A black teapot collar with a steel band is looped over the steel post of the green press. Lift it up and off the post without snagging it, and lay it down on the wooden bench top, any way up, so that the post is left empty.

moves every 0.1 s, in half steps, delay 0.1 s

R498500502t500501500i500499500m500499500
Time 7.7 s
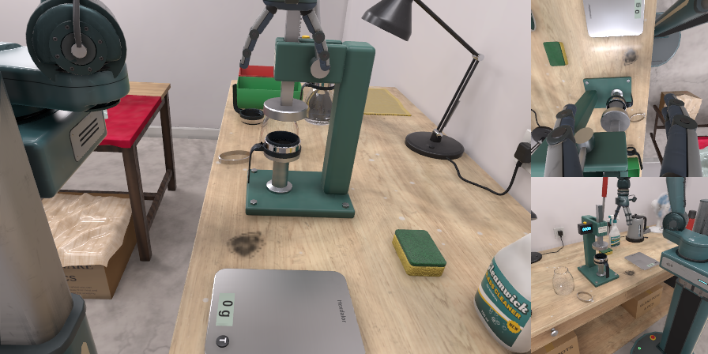C531 R509534394500600500400500500106t500437622i510562623m490562623e457467373

R494504506502504500500t500509500i500491500m500491500
R489510511504512500500t500512500i500488500m500488500
R483520517506522498500t500511500i500489500m500489500e485496509
R476528523510530499500t500508499i500490499m500490499
R474532528512534497500t500507499i500490499m500490499
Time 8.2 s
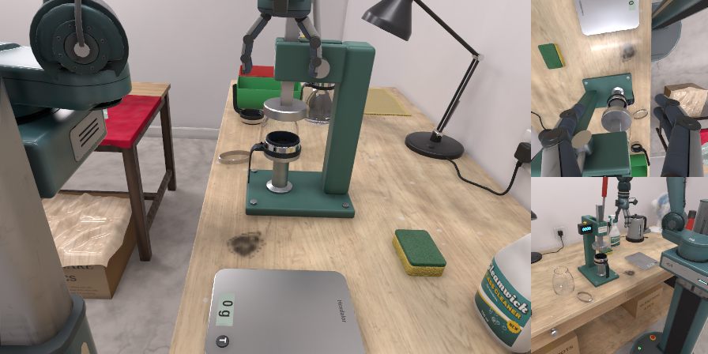C531 R507538397501600504401500511087t500449623i510550624m490550624e455467374

R476532528512536497500t500506500i500489500m500489500
R476534527510536497500t500506500i500488500m500488500
R476534527510536497500t500507500i500488500m500488500
R476534528512536495500t500508500i500490500m500490500
R478534529510536495500t500508500i500495500m500495500
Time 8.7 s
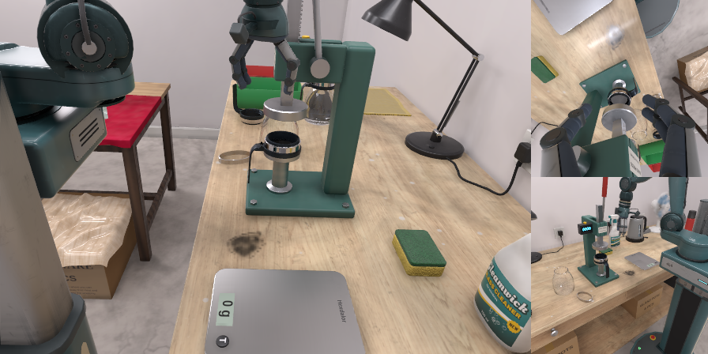C531 R501547404507599513410500543061t500458622i510534623m490534623e451466375

R478532527511536493500t500508500i500496500m500496500
R480534527511536493500t500508500i500498500m500498500
R480534527509536493500t500502500i500495500m500495500
R480534529509536491500t500512498i500488498m500488498e499500512
R482532527507534490500t500505499i500497499m500497499e503500512
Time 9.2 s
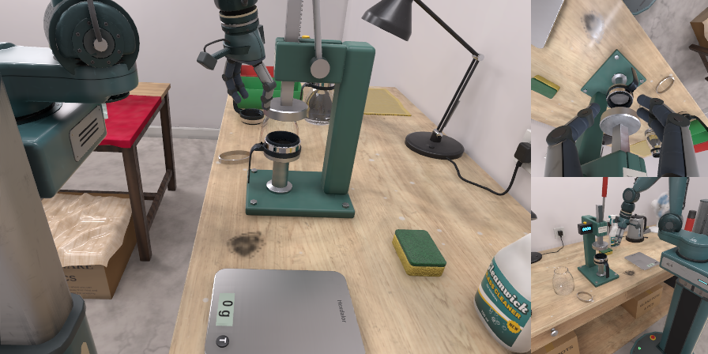C531 R497556411519597518429500571045t500468622i510528623m490528623e447466377

R486530523507532492500t500501500i500503500m500503500e513502509
R489528521507530492500t500497501e522504505
R489526519507528492500e521504509
R489524519505528492500e517506519
R489524521505528492500e514510525
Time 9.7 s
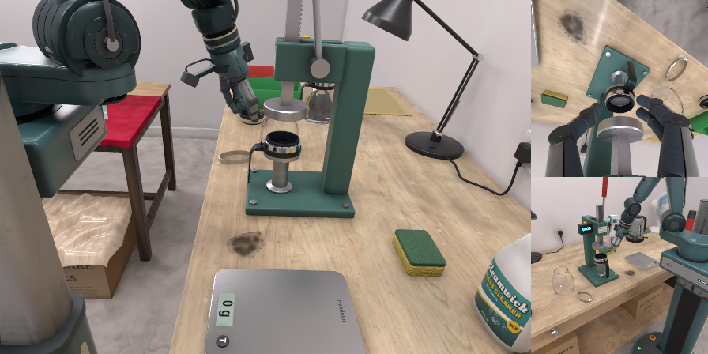C531 R494564417531594517451501587043t500470622i510528623m490528623e451466380

R488526525505528490500e514512531
R490528525505530490500
R490530525505534488500
R490532527505536488500
R490530527505534488500
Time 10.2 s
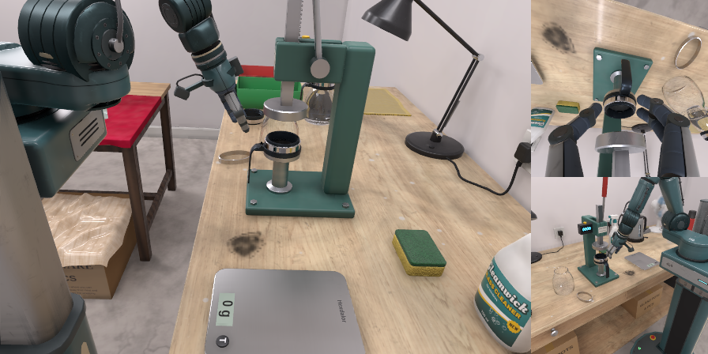C531 R491572423543590509477501597043t500470622i510528623m490528623e455470390

R492528526503532490500
R495520518501524492500
R497512512500514494500
hold
R498500500500502500500
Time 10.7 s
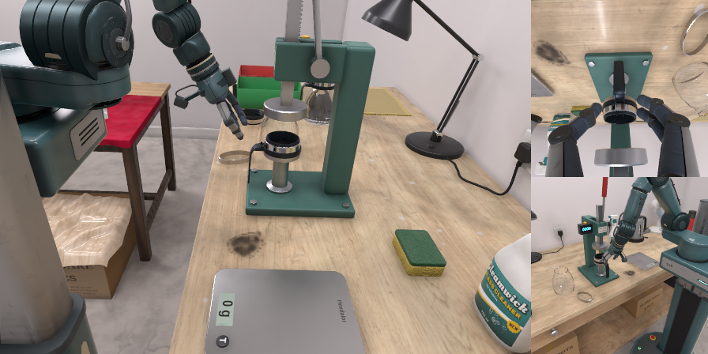C531 R490577428550586501498500600043t500470622i510528623m490528623e454477402

hold
R498500500
R500502500t500502500i500498500m500498500
R510512501t500505499i500497500m500497500
R522522499502502500500t500503500i500498500m500498500e521516519
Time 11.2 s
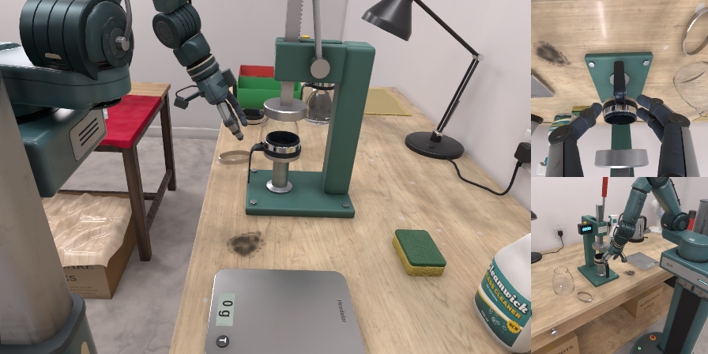C531 R491578428550587501498500600042t500471622i510528623m490528623e454477403

R528532500t500505499i500496500m500496500
R530536500500502500500t500515496i500489498m500489498
R524534500t500503500i500497500m500497500e525526522
R516528499t500497501i500501500m500501500e521520521
R508516501i500504501m500504501e513512515
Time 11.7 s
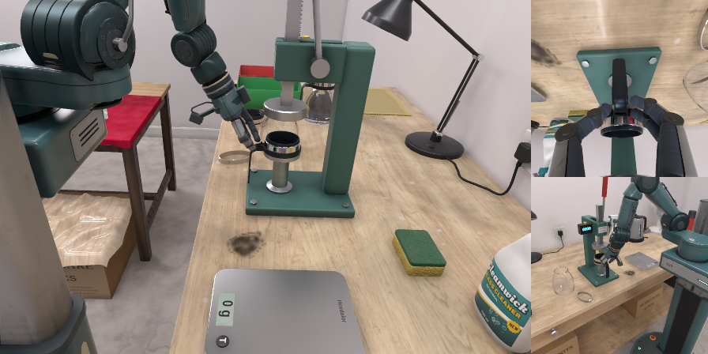C531 R498587427550587500500500600025t500481621i510521622m490521622e461483408

Re506504506
hold
Rt500503500i500497500m500497500
Rt500511500i500489500m500489500
Rt500507498i500495499m500495499
Rt500501500i500498500m500498500
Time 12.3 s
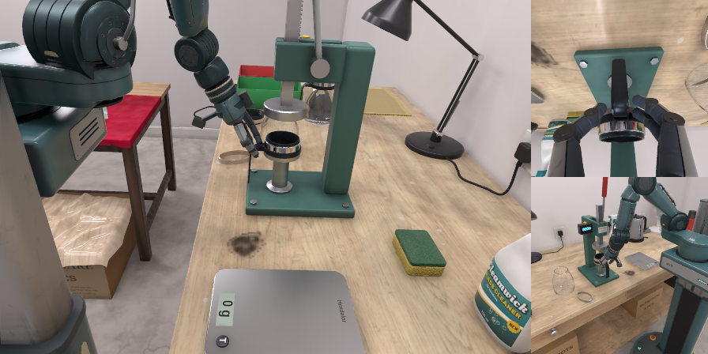C531 R499588427550587500500500600028t500478622i510521623m490521623e462485410

Rt500504500i500495500m500495500
Rt500512497i500490498m500491498
Rt500523489i500482493m500482493
Rt500529483i500477489m500477489
Rt500527484
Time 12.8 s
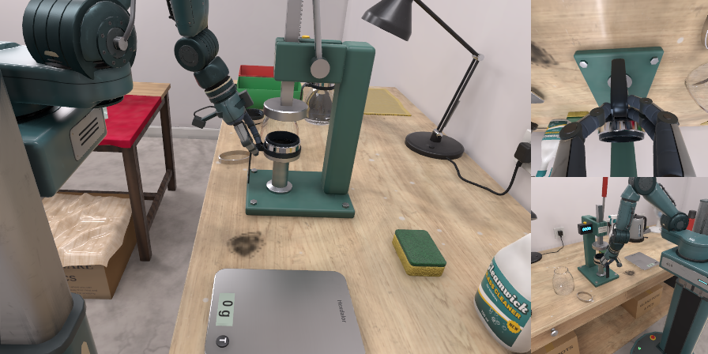C531 R499588427550587500500500600016t500485622i510516623m490515623e462485410

Rt500528484i500476489m500477489
hold
Ri500475488
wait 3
R496498500
R494498500
hold
hold
R494492500
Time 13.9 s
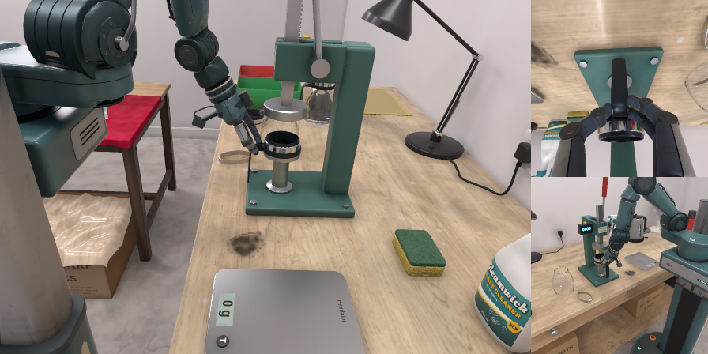C531 R499588427550587500500500600015t500486621i510516623m490515623e462484410

R494484500
R494476500
R496470500
R494468500
R494468500
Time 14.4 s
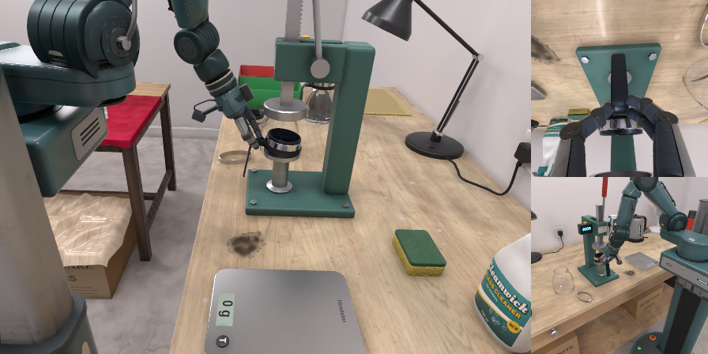C531 R499584427550587500500500600015t500486621i510516623m490515623e461481408

R498480500t500522489i500479491m500481492
Rt500519491i500482492m500483493
hold
hold
hold
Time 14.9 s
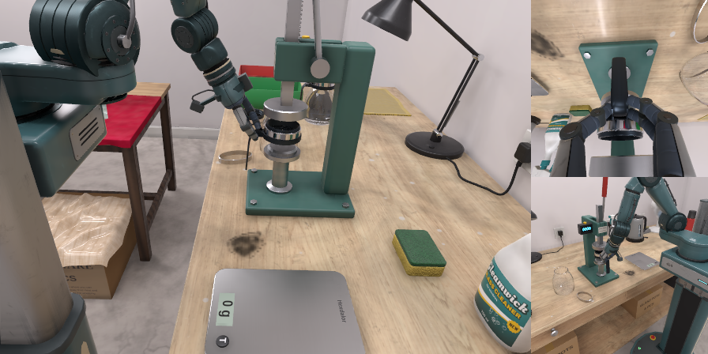C531 R498579427550587500500500600015t500485621i510516623m490515623e460478406

hold
hold
Re498504494
hold
R497498490500504500500e497502486
R494498474500510504500e499498480
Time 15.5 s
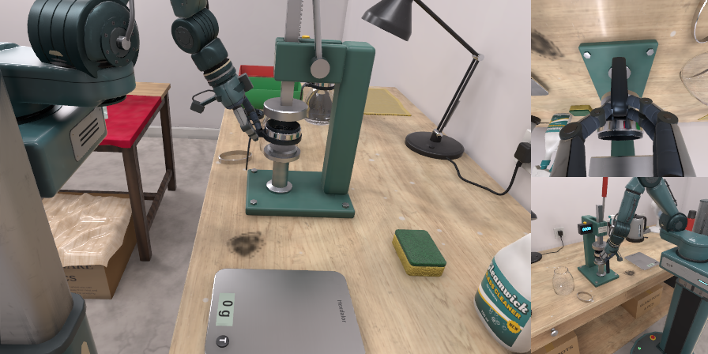C531 R498579427550587500500500600015t500485621i510515623m490515623e460478405

R489498453502516506500
R486500433501522508500
R485502421501526510500
R489504417503528514500
R497510424503526520500
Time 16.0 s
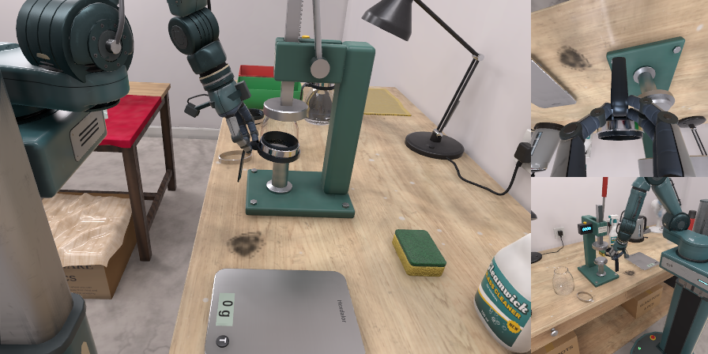C531 R496580411543590493518499598015t500485621i510515623m490515623e460476397

R506520438504520526500
R513524455508514529500
R518526465508512527500
R518524469508510525500
R514522475507508522500
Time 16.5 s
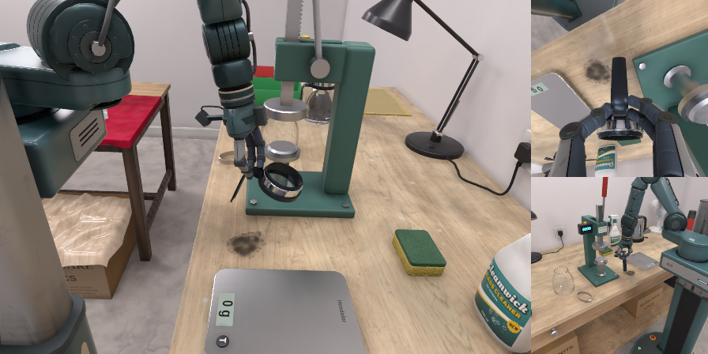C531 R498586397519598493534500594015t500485621i510515623m490515623e470476390

R512518477507506518500
R510518477505506516500
R510526477507508516500
R509540479511508521500
R507546486511506521500
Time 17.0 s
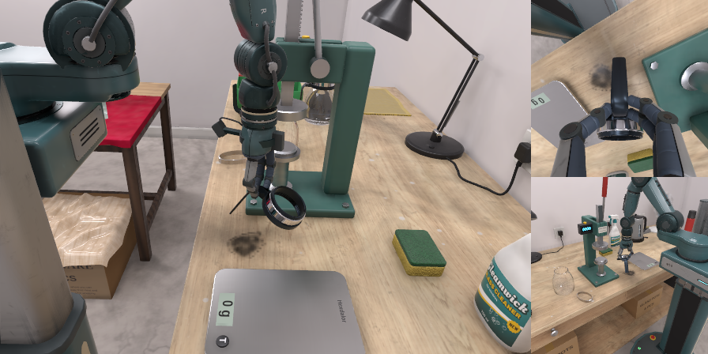C531 R501593391501600499540501592015t500485621i510515623m490515623e482480388

R502542496509504515500
R500532502503502508500
R498524502
R498514502
hold
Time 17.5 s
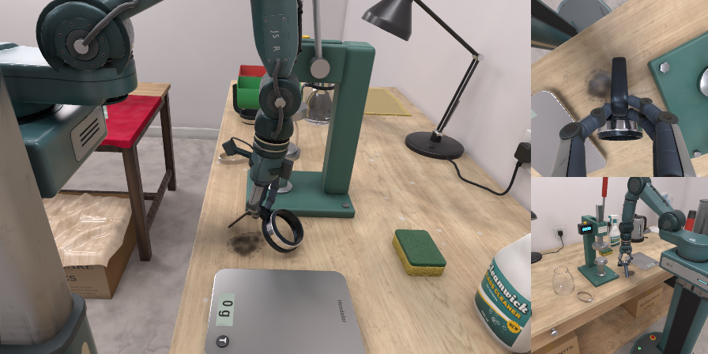C531 R502602390490599504543501591015t500485621i510515623m490515623e491490384

R498500500
hold
Rt500519492i500483493m500484494
Rt500509496i500491497m500492497
Rt500500499i500500501m500501500
Rt500499500i500502500m500502500
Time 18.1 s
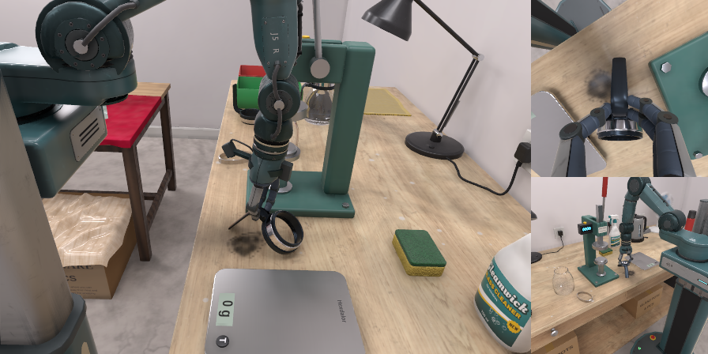C531 R502602390491599504542500591016t500484621i510516623m490515623e492491384

Rt500498500i500503500m500503500
Rt500497500i500504499m500504500
Rt500496500i500504500
Rt500497500i500503500m500503500
Rt500498500m500503500
Rt500498500i500501500
Rt500498501i500501500
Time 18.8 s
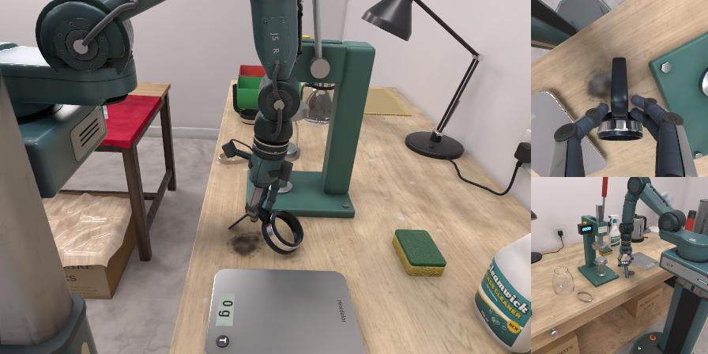C531 R502602390491599504542500591027t500479621i510521623m490521623e492491384

R496490502t500490501i500509500m500509500
R490474501i500509500m500509500
R484456501
R480438503i500504500
R478432503502500500500
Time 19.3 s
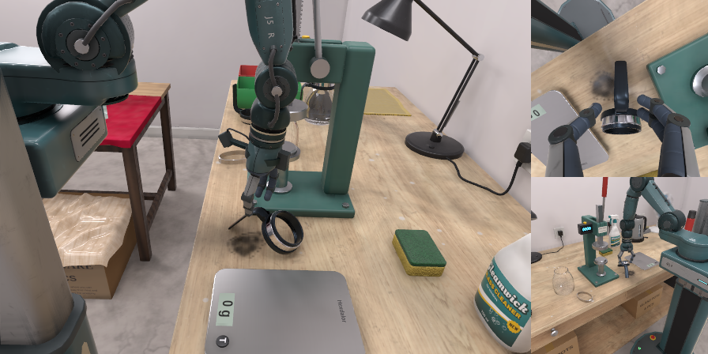C531 R500596390491600504543500590045t500470622i510529623m490529623e488486384

R478434501t500499500
R482446501
R488462501
R492480501
R496492502
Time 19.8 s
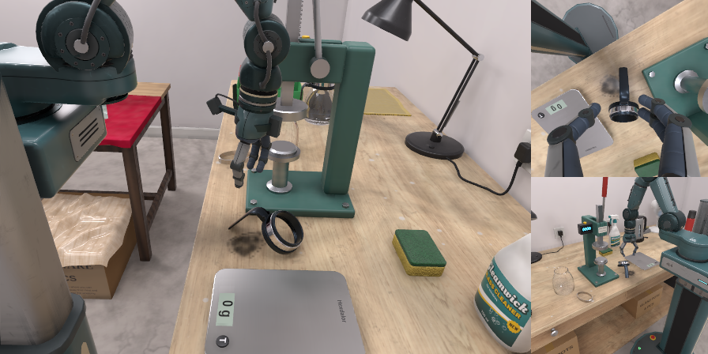C531 R496582390491599505543499591047t500469622i510530623m490530623e475475381

R498498502
hold
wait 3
R500500504
hold
hold
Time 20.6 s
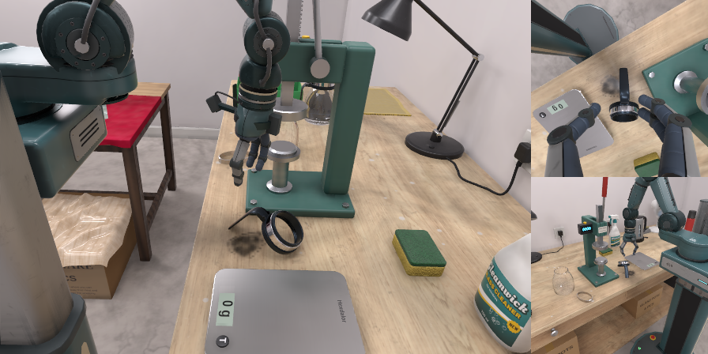C531 R496581390491599505542499591047t500469622i510530623m490530623e474474381

hold
hold
hold
hold
hold
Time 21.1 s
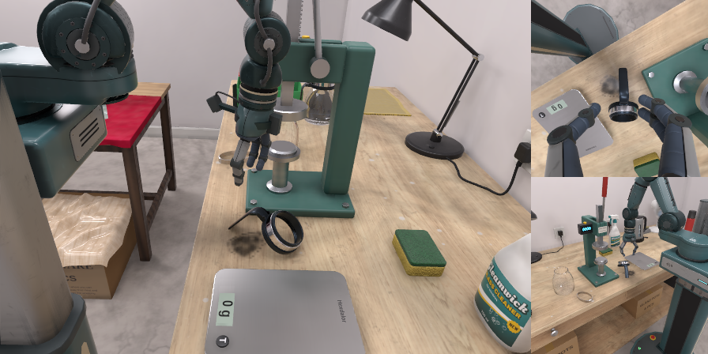C531 R496581390491599505542500591047t500469622i510530623m490530623e475474381

hold
hold
hold
hold
hold
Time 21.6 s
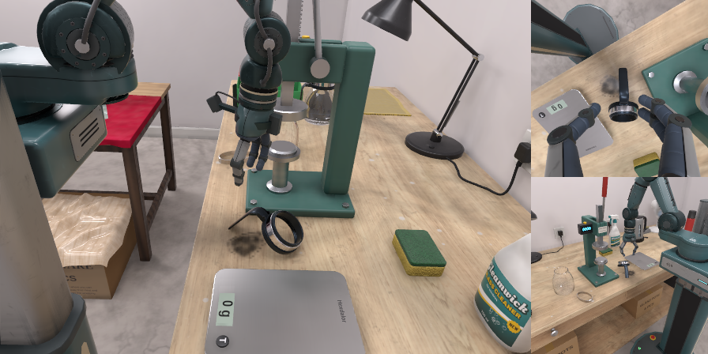C531 R496581390491599505542500591047t500469622i510530623m490530623e475474381

done
